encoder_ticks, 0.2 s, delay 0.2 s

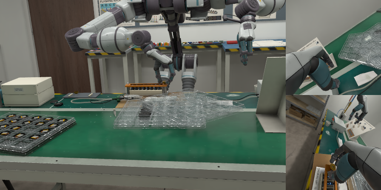R joints 89 37 -84 124 60 -56 7, 498 79 87, 1 -1 -100, 18 98 -1, 28, tips 22 34 153, 34 82 154, 9 82 154. L joints 64 95 -48 127 55 -54 57, 580 480 208, 1 0 -100, -98 -17 -1, 30, tips 22 -23 153, 22 -93 155, 9 -54 92. Torso joints 441. Base. Camera 1962 519 441, -90 -35 -27, -34 94 -6
3059,2473,1087,3463,2735,1407,2123,28,22,34,153,34,82,154,9,82,154,2772,3131,1501,3492,2675,1435,2697,30,22,-23,153,22,-93,155,9,-54,92,441,0,0,2048

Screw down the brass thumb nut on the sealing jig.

3118,2421,1064,3334,3111,1354,1547,30,21,33,153,34,83,154,9,83,155,2772,3132,1501,3492,2676,1436,2697,30,22,-23,153,22,-92,155,8,-54,92,441,0,0,2048
